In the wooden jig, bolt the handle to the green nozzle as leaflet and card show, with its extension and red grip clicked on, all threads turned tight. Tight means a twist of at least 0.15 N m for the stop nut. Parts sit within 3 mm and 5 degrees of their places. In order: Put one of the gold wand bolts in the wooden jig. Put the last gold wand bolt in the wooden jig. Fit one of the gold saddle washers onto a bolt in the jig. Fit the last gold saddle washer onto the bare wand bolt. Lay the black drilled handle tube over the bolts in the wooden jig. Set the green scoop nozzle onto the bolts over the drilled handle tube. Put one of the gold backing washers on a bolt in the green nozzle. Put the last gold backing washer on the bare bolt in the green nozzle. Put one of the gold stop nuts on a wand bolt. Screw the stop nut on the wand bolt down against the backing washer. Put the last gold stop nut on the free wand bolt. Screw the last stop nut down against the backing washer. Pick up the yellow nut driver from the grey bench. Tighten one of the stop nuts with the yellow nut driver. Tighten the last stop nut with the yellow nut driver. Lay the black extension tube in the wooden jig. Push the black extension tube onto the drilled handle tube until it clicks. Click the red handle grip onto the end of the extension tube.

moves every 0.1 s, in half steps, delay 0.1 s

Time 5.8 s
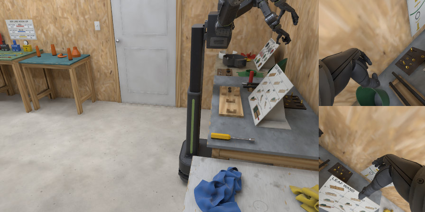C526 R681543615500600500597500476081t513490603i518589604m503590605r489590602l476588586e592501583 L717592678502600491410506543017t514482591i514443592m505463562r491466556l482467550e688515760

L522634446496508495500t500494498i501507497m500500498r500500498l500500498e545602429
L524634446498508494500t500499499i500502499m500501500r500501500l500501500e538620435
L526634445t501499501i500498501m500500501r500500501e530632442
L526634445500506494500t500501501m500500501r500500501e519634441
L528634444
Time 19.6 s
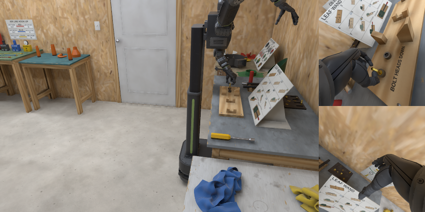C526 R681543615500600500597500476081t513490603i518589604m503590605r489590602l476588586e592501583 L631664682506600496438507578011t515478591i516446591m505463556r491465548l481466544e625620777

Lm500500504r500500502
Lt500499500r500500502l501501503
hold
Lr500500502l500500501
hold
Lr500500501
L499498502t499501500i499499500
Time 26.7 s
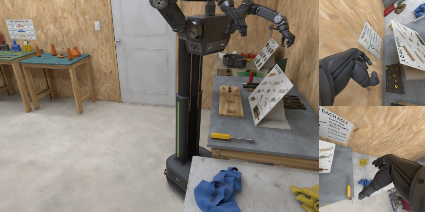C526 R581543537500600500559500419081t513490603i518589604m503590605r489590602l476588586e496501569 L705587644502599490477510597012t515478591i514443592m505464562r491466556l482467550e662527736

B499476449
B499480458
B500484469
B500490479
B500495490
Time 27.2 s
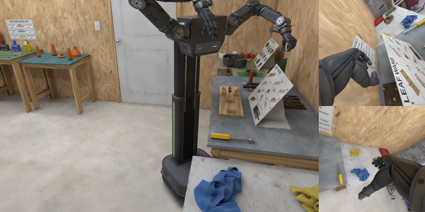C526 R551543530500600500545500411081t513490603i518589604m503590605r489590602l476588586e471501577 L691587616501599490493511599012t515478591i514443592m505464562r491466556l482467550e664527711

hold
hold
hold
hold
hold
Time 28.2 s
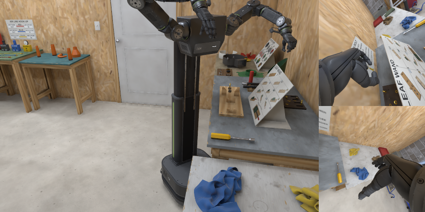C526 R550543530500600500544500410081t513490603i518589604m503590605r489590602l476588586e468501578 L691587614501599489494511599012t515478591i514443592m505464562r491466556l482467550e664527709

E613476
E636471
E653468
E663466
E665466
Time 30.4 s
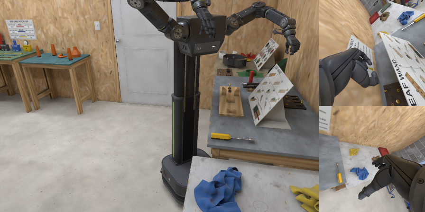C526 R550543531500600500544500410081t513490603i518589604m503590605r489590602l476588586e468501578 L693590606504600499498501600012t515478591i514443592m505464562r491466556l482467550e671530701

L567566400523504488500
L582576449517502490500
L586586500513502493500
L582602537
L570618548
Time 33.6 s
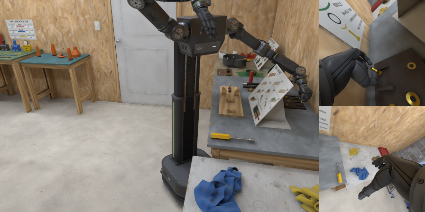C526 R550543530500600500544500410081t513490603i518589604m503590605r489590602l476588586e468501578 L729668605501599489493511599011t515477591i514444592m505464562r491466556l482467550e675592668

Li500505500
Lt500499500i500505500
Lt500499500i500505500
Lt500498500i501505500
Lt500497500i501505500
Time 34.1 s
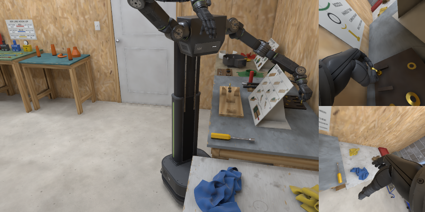C526 R550543530500600500544500410081t513490603i518589604m503590605r489590602l476588586e468501578 L729668605501599489493511599002t515473591i515452592m505464562r491466556l482467550e675592668

Lt500496500i501505500
Lt500498499i500502499
Lt501496497i501504496m500500498r500500498l501500499
Lt501493496i501506495m500500497l501500498
Lr500500497
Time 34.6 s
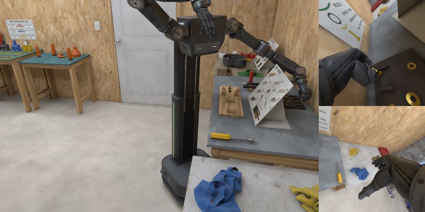C526 R550543530500600500544500410081t513490603i518589604m503590605r489590602l476588586e468501578 L729668605501599489493511599000t514471591i516455592m505464562r491466555l482467550e675592668

Lt501492496i501507496m500500497l501500498
Lm500500497r500500498l501500498
Lt501495498i501505498r500500498
Lt501497499i500503499m500500497r500500498l500500498
Lr500500498
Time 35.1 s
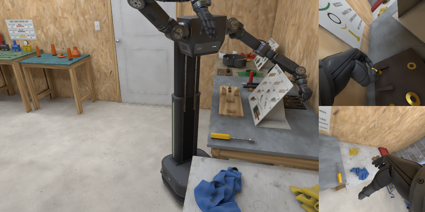C526 R550543530500600500544500410081t513490603i518589604m503590605r489590602l476588586e468501578 L729668605501599489493511599000t515471590i516455592m505464557r492467552l483467547e675593668

Lm500499499r500499498l500499499
Lr500499499
hold
L498496500t501496498i501504498r500499499
Ll500499499
hold
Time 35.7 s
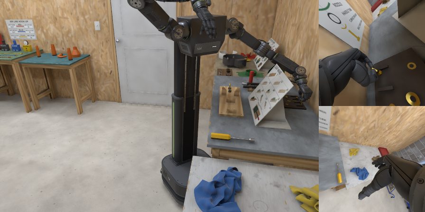C526 R550543530500600500544500410081t513490603i518589604m503590605r489590602l476588586e468501578 L729668605501599489493511599000t515471591i516455592m505463555r492466550l482466545e675592668

hold
Lt500495498m500500499r500499499 E502502
E519517
E546543
E571567
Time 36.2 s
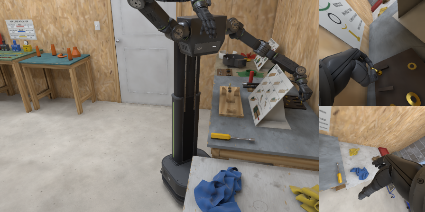C526 R550543530500600500544500410081t513490603i518589604m503590605r489590602l476588586e468501578 L729668605501599489493511599000t515471590i516455592m505463555r492464548l482465544e675592668

E579575
E564561
hold
hold
hold
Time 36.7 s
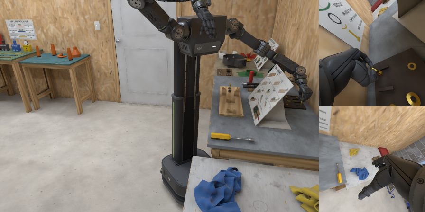C526 R550543530500600500544500410081t513490603i518589604m503590605r489590602l476588586e468501578 L729668605501599489493511599000t514471590i516455592m505463554r492464548l482465544e675592668

hold
hold
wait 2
L496482501t501495498
L497466503502502499500i500505497
L494450515508508494500l500500499
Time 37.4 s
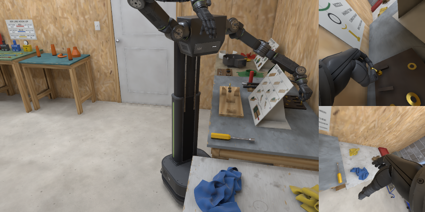C526 R550543530500600500544500410081t513490603i518589604m503590605r489590602l476588586e468501578 L729667605501599489493511599000t514471590i516455592m505463554r492464548l482465544e675592669

L487444530515516492500i501505497m500500499
L480446546522522488500t501494497i501506496r500500499
L477448558529528488500t501493497
L475452565531532486500i502507496m500499499
L475454570531532488500
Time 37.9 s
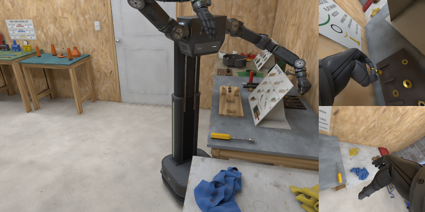C526 R550543530500600500544500410081t513490603i518589604m503590605r489590602l476588586e468501578 L727657612508600501504499600000t515471590i516455592m505463553r492464548l482465543e679580680

L474454574530534490500i501507496
L473452578531534493500
L471450583531536494500t502493496i499507495
L472448588530536496500
L469446593529536500500e502386501
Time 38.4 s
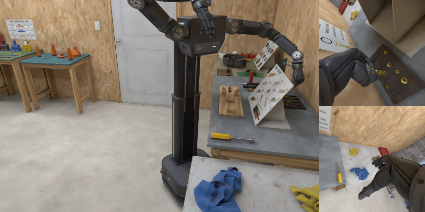C526 R551543530500600500544500410081t513490603i518589604m503590605r489590602l476588586e468501578 L723647628519596520527476593000t514471591i516456592m505462553r492464547l482465543e682559687

L467442597530536503500e494390498
L461440603528536504500
L456440608527536508500
L444440606524534511500
L434444604521532513500
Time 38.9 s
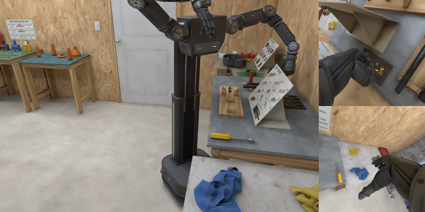C526 R551543530500600500544500410081t513490603i518589604m503590605r489590602l476588586e468501578 L716635649526591533551458576000t515471590i517456592m505462553r492464547l482465543e680534687

L418452595517530513500
L402460584514530517500e462426510
L387474565511528518500e465436504
L377488543506526521500e473452498
L370504522502522521500
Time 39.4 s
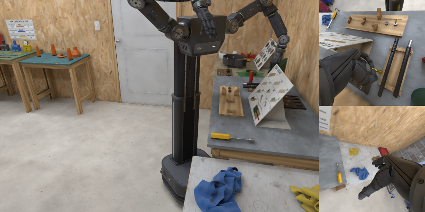C526 R550543530500600500544500410081t513490603i518589604m503590605r489590602l476588586e468501578 L698626668525589538570456556000t515471590i517456592m505462553r492464547l482465543e672517689

L369516507500520523500
L370524497496520522500
L369530493491520522500
L371534493487518523500t503492497i500507496e516526501
L373540494483514524500e520538502
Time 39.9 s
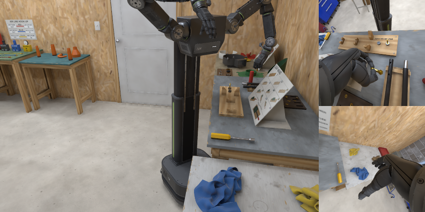C526 R550543530500600500544500410081t513490603i518589604m503590605r489590602l476588586e468501578 L671629670518592534584468544000t515471590i517456592m505462553r492464547l482465543e671514689

L374546494478514525500
L378552496476514524500
L382558497472512523500
L387564496470510524500
L393572496466510523500
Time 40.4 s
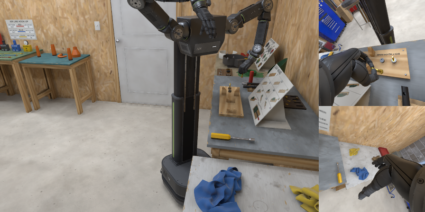C526 R550543530500600500544500410081t513490603i518589604m503590605r489590602l476588586e468501578 L644640668504598518592489538000t517471591i517456592m505462553r492464547l482465543e676526691

L405576497467510521500
L434578499475508515500
L462572501
L485550502
hold
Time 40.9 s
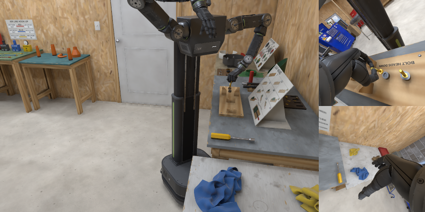C526 R550543530500600500544500410081t513490603i518589604m503590605r489590602l476588586e468501578 L626656667490600498594510532000t517471591i517456592m505462553r492464547l482465543e679549694

hold
hold
hold
L498500501495506496500t500492496
L498502501489516488500
L496504501484524483500
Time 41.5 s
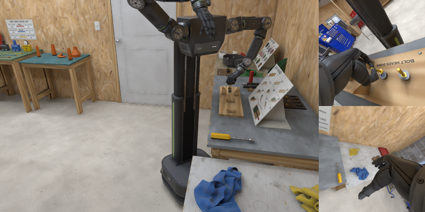C526 R550543530500600500544500410081t513490603i518589604m503590605r489590602l476588586e468501578 L626659667491600497594510531000t517471591i517455592m505462553r492464547l482465543e679552693

L496504499484526483500
L497506497487522486500
L498508499
L498510501
L499512502
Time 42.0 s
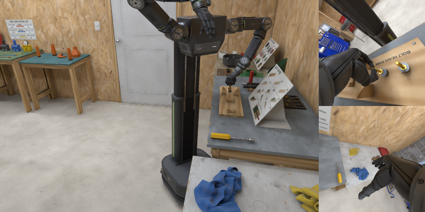C526 R550543530500600500544500410081t513490603i518589604m503590605r489590602l476588586e468501578 L626660666500599488599502515000t516471591i517455592m505462553r492464547l482465543e679553693

L499510502
L499508502
L499508502
L498510501
L498508501
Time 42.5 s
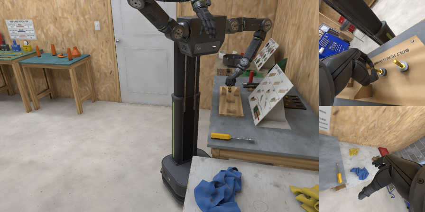C526 R550543530500600500544500410081t513490603i518589604m503590605r489590602l476588586e468501578 L626663666500599488599502515000t516471591i517455592m505462553r492464547l482465543e680555692

hold
hold
L500502500t500494497i500505496
Lt500498499i500502499
Lt500501500i500499500
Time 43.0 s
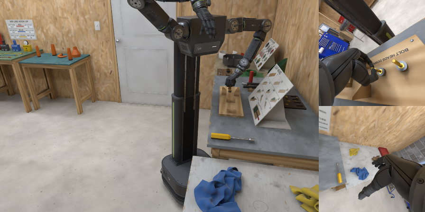C526 R550543530500600500544500410081t513490603i518589604m503590605r489590602l476588586e468501578 L626664666500599488599502515000t516471591i516455592m505462553r492464547l482465543e680556692

hold
Lt500502500i500498500
L498500501t500503500i500497500
Lt500506500i500492500m500501501r500500501l500500501
Lt499506500i499491500m500501504r500501504l500501503
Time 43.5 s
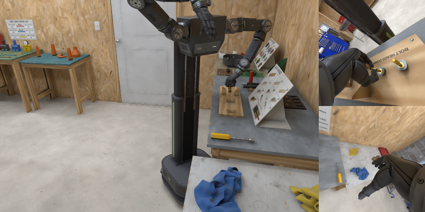C526 R550543530500600500544500410081t513490603i518589604m503590605r489590602l476588586e468501578 L626664666500599488599502515003t516473590i516453592m505462553r492464547l482465543e680556692

Lt499503500m500500505r500501503
Lt499500500m500500505r500501506l501501505
Lt499499500i499499500m500500505
Lm500501504l500501503
Lm500501503
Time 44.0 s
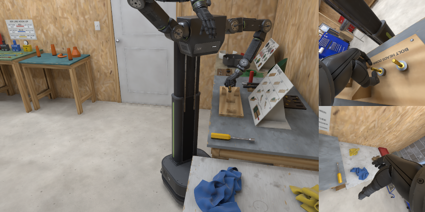C526 R550543530500600500544500410081t513490603i518589604m503590605r489590602l476588586e468501578 L626664666500599488599502515011t515477591i515444592m505463559r492466554l482467548e680556692

Lr500500501l500500501
Lm500500501
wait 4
L499500502
hold
hold
hold
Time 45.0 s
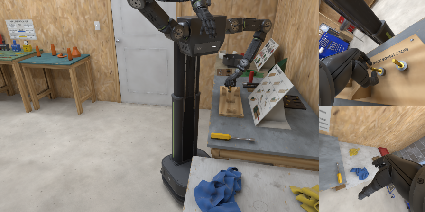C526 R550543530500600500544500410081t513490603i518589604m503590605r489590602l476588586e468501578 L626664666500599488599502515011t514477590i514444592m505463562r492466555l482467550e680556692

L505478504502500501500t500503500i500497500
L517454507506500502500t499505500i499495500
L552440509516502501500
L586442511529502500500
L617446512535500500500t500501500
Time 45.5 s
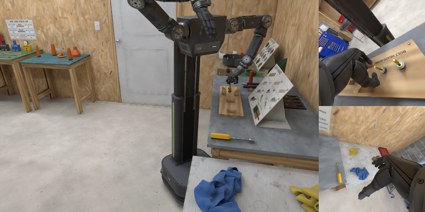C526 R550543530500600500544500410081t513490603i518589604m503590605r489590602l476588586e468501578 L631657668499600493599502514017t514481590i514440592m505463562r492466555l482467550e679549693

L636450513538498497500
L644452513537492494500
L646454514534488491500
L647456510528480489500
L648458506523472486500
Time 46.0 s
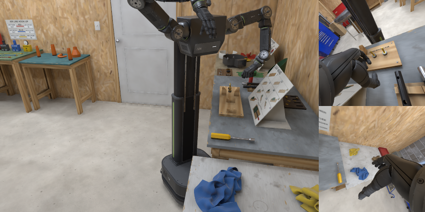C526 R550543530500600500544500410081t513490603i518589604m503590605r489590602l476588586e468501578 L660646671502598519598495518018t514482590i514439592m505463562r492466555l482467550e677537694

L649464498518464482500
L648470485514456481500
L645482468508448479500
L636496448504440480500
L616512430499434481500
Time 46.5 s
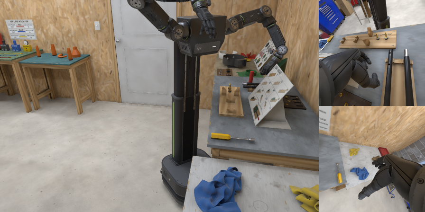C526 R550543530500600500544500410081t513490603i518589604m503590605r489590602l476588586e468501578 L692640668505595532587480545018t514482590i514439592m505463562r492466555l482467550e677537694

L597526418494430484500
L579536417490428485500
L567542422487426488500
L557548433484426491500
L554554445481426494500
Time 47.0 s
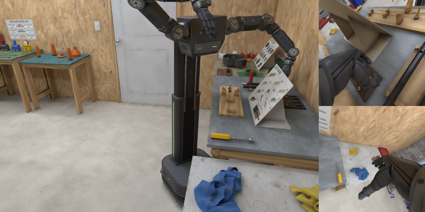C526 R551543530500600500544500410081t513490603i518589604m503590605r489590602l476588586e468501578 L711647651498596528551477583018t514482590i514439592m505463562r492466555l482467550e681550690

L547562460478426496500
L539568474478428498500
L529562486479438500500
L521554492479448500500
L516548494481454501500
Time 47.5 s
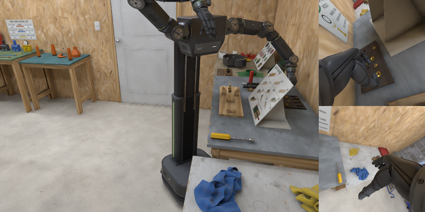C526 R551543530500600500544500410081t513490603i518589604m503590605r489590602l476588586e468501578 L719660643488599510504490599018t514482590i514439592m505463562r492466555l482467550e682562686

L512552501485462502500
L509558505487468500500e472580509
L505550504492480500500e477568501
L501532504496488499500e482542503
hold
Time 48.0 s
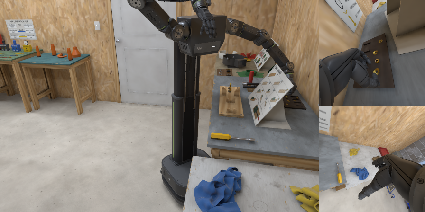C526 R550543530500600500544500410081t513490603i518589604m503590605r489590602l476588586e468501578 L722671643486599497480500598018t514482590i514439592m505463562r492466555l482467550e677576687

hold
hold
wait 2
L498498501500498500500
L496502501500488500500
L496506501500480500500
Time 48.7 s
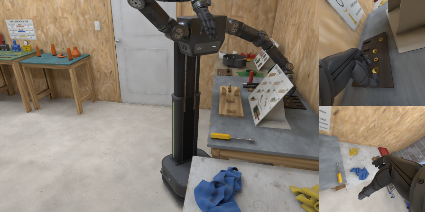C526 R550543530500600500544500410081t513490603i518589604m503590605r489590602l476588586e468501578 L722672643486599497479500598018t514482590i514439592m505463562r492466555l482467550e676578687

L496508501500480500500e492506514
L496508499498486499500
L496510499
L496510499
L498510499
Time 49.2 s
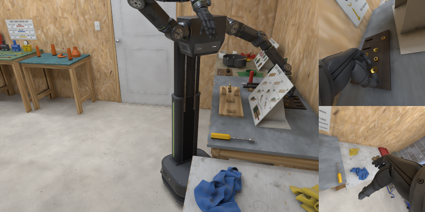C526 R550543530500600500544500410081t513490603i518589604m503590605r489590602l476588586e468501578 L722674642487599495468500595018t514482590i514439592m505463562r492466555l482467550e675579690

L498510501e492518500
L498510501e490520499
L498510501e490518499
Le494512498
L498498501
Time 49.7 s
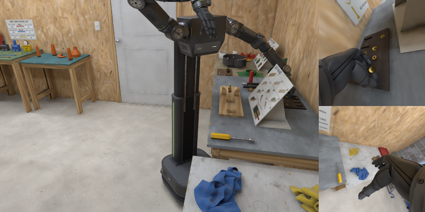C526 R550543530500600500544500410081t513490603i518589604m503590605r489590602l476588586e468501578 L722676642487599495468501595018t514482590i514439592m505463562r492466555l482467550e674583689

hold
hold
hold
hold
hold
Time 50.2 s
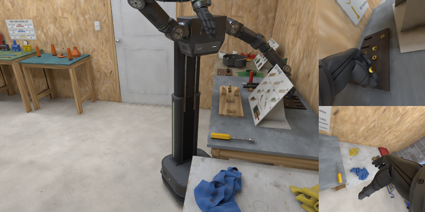C526 R551543530500600500544500410081t513490603i518589604m503590605r489590602l476588586e468501578 L722676642487599495468501595018t514482590i514439592m505463562r492466555l482467550e674583689

Lt500497500i500504500
Lt501495500i501505500
Li501505500
Li501505500
L498500501i500505500
Lt500498500i500505500
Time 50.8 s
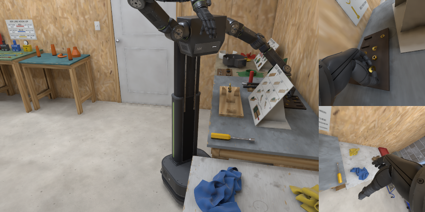C526 R551543530500600500544500410081t513490603i518589604m503590605r489590602l476588586e468501578 L722676642487599495468501595010t515477590i515446592m505463562r492466555l482467550e673583689

L498502501t500498500i501505500
Lt500497500i501505500
Lt499499499i500502499
Lt500497498i501504497m500500499r500500499l500500499
L498502501t500494497i501506496m500500497r500500497l500500498
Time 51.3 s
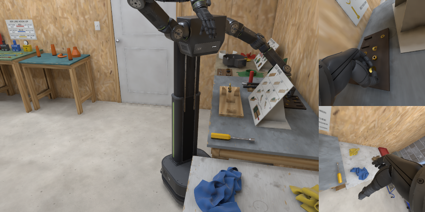C526 R550543530500600500544500410081t513490603i518589604m503590605r489590602l476588586e468501578 L722676642487599495468501595008t515476590i515449592m505463562r492466555l482467550e673583689

L498500501l501500498
Lt500495498m500500497l501500498
Lm500500497r500500498l501500498
hold
hold
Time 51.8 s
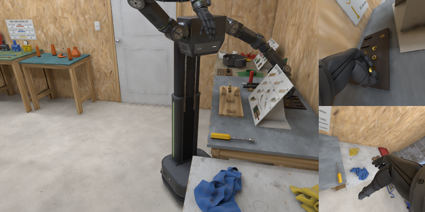C526 R550543530500600500544500410081t513490603i518589604m503590605r489590602l476588586e468501578 L722676642487599495468501595007t515476590i515448592m505463558r492466552l483467547e673583689

L498484501m500500497r500500498l500500498
L499468502502500499500
L508448507510500495500
L521436514519502491500m500499498r499500498l500499498
L536426525530504490500
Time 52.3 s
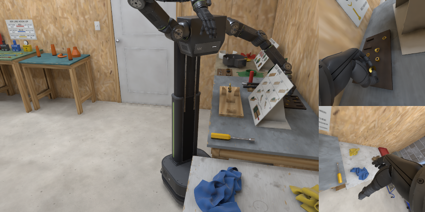C526 R551543530500600500544500410081t513490603i518589604m503590605r489590602l476588586e468501578 L723671643489599498468498595007t515476591i515448592m506463554r492466550l482467545e675578691

L548422535537508488500
L551416546539508487500r500499499l500499499
L539414553539510487500
L490428555539510488500e517374470
L436448554536510490500e507368471
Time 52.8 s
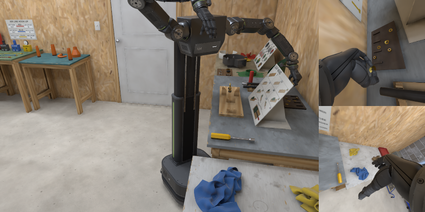C526 R551543530500600500544500410081t513490603i518589604m503590605r489590602l476588586e468501578 L733654652499597525472476593008t515476591i515448592m505462553r492465548l482465543e681557688

L394470548531510493500e499380466
L373486542526510495500r500499499e500400450
L364498531521512500500
L362508522517512505500
L361514518512514508500
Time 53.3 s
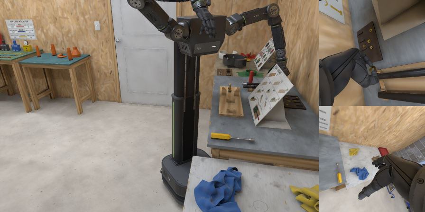C526 R550543530500600500544500410081t513490603i518589604m503590605r489590602l476588586e468501578 L711649662507589544477458588008t515476591i515448592m506462553r492464547l482465543e682532679

L361516518508514509500
L363514518503514511500e506502452
L364512523499514512500
L364512523492514514500
L365510525487516515500e504524537
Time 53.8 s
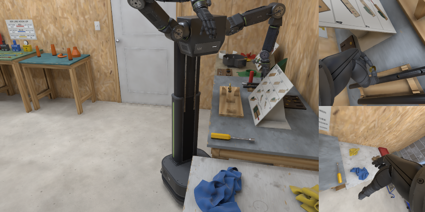C526 R550543530500600500544500410081t513490603i518589604m503590605r489590602l476588586e468501578 L682652666506588547489454588008t515476591i515448592m506462553r492464547l482465543e684529663

L367508526482516518500
L369506528478518519500
L371502533473518521500
L375498536469520522500
L382492540467520521500t500495498i501505498
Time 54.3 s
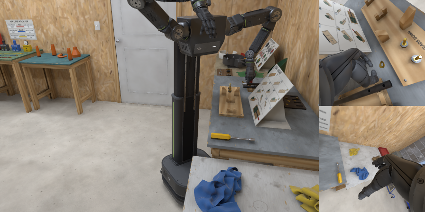C526 R550543530500600500544500410081t513490603i518589604m503590605r489590602l476588586e468501578 L654654672500594533506467594002t515473589i516453589m506462553r492464547l482465543e684535673

L391488543465518521500t500497499i500503500
L404490545463518518500t499502502i499498503m500501509r500502509l500502507
L434494533473512515500t500498502i500501503
Lt500497502i500502502
L490500507t500495501
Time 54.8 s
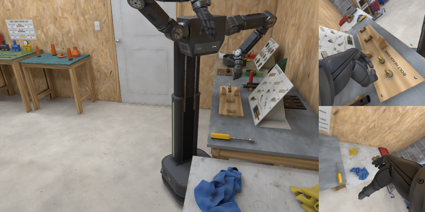C526 R550543530500600500544500410081t513490603i518589604m503590605r489590602l476588586e468501578 L634652679490599510521492597000t515470590i516455591m506464561r492466554l482467549e683545684

Lt500496501
Lt500496500
Lt500499499i500502499
Lt500498498i501504498m500500499r500500498l501500499
Lm500500497l501500498
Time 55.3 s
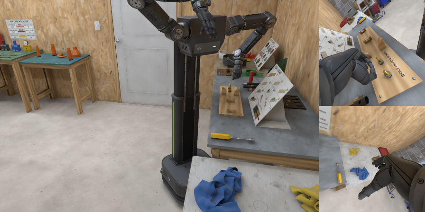C526 R550543530500600500544500410081t513490603i518589604m503590605r489590602l476588586e468501578 L634652679489599509521493597000t515466591i516457592m506463562r492466556l482467550e683546685

Lr500500497
Lm500500497l500500498
Lr500500498l500499499 B497496500
Lr500499498l500499499 B492490500
B486484500
